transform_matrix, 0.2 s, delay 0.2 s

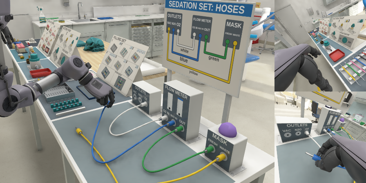R 403 -351 953, 29 0 -96, 3 -100 1, 10, tips 14 32 124, 22 59 125, 5 56 125, -12 43 56, -28 40 51. L 516 321 1141, 21 -10 -97, -66 -75 -6, 96, tips 15 12 123, 26 -105 124, 5 -106 125, -16 -106 122, -40 -102 103. Base. Camera -436 -866 1430, 84 37 -39, 40 -92 0
right matrix: 0.956 0.030 0.293 0.403 0.031 -1.000 -0.001 -0.351 0.293 0.010 -0.956 0.953; gripper: 0.010; thumb: 0.014 0.032 0.124; index: 0.022 0.059 0.125; middle: 0.005 0.056 0.125; ring: -0.012 0.043 0.056; little: -0.028 0.040 0.051
left matrix: 0.720 -0.663 0.205 0.516 -0.658 -0.746 -0.103 0.321 0.221 -0.061 -0.973 1.141; gripper: 0.096; thumb: 0.015 0.012 0.123; index: 0.026 -0.105 0.124; middle: 0.005 -0.106 0.125; ring: -0.016 -0.106 0.122; little: -0.040 -0.102 0.103
base: 0.000 0.000 0.000

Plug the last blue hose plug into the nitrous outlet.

right matrix: 0.872 -0.417 0.255 0.463 -0.401 -0.909 -0.115 -0.380 0.280 -0.002 -0.960 0.942; gripper: 0.000; thumb: 0.017 0.054 0.116; index: 0.021 0.049 0.121; middle: 0.005 0.044 0.119; ring: -0.012 0.042 0.056; little: -0.027 0.040 0.051
left matrix: 0.719 -0.664 0.205 0.516 -0.658 -0.746 -0.104 0.320 0.222 -0.060 -0.973 1.141
